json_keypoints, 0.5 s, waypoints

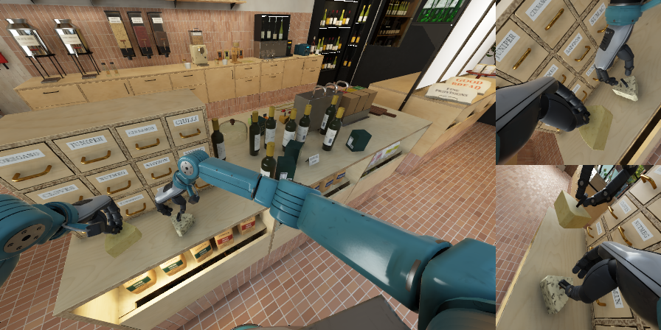R 496 129 105, 0 0 -100, 20 98 0, 26, tips 15 26 124, 21 68 125, 4 68 125. L 422 252 192, 0 0 -100, -100 0 0, 3, tips 15 -38 124, 21 -55 126, 4 -56 125. Base. Camera 114 -23 597, 73 -21 -65, -27 -96 0
{"right": {"points": [495.5, 128.9, 224.8, 491.1, 105.9, 104.8, 500.2, 151.5, 104.7], "thumb": [15.1, 26.2, 124.0], "index": [21.0, 67.8, 125.2], "middle": [4.2, 67.6, 124.9]}, "left": {"points": [422.1, 252.5, 311.7, 410.8, 252.4, 191.7, 434.0, 252.5, 191.7], "thumb": [15.1, -37.5, 124.5], "index": [20.8, -55.3, 125.6], "middle": [4.0, -56.2, 125.5]}, "base": [0.0, 0.0, 0.000]}

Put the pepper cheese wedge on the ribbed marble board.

{"right": {"points": [495.8, 127.8, 196.4, 492.2, 108.4, 76.4, 499.9, 146.6, 76.3], "thumb": [15.0, 30.2, 124.0], "index": [21.0, 63.6, 125.2], "middle": [4.2, 63.6, 124.9]}, "left": {"points": [421.8, 252.1, 312.4, 412.2, 252.1, 192.3, 432.2, 252.1, 192.4], "thumb": [16.3, -50.1, 119.9], "index": [20.2, -46.2, 122.2], "middle": [4.2, -52.0, 123.7]}, "base": [0.0, 0.2, 0.000]}
